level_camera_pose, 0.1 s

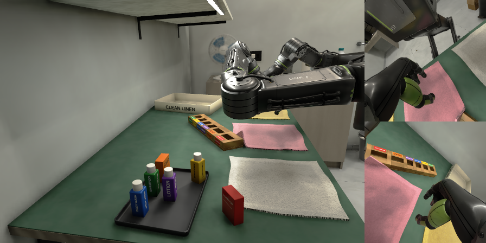R 331 254 1022, -1 100 0, -97 -1 25, 28, tips 15 17 124, 15 76 126, 6 43 74, -10 40 66, -22 39 60. L 283 253 830, 0 100 1, -97 0 24, 28, tips 15 -17 124, 15 -77 125, 6 -44 74, -10 -40 66, -21 -39 60. Base. Camera 382, -2 32 95, 100 5 0
R583563505499600500403499525028t500500500i500500500m500500500r500500500l500500500 L571563457500600501403500524028t500500500i500500500m500500500r500500500l500500500 B500500500

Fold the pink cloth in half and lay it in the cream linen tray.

R583566505499600500403499525028 L570566457500600501403500524029l499500500 B500500501
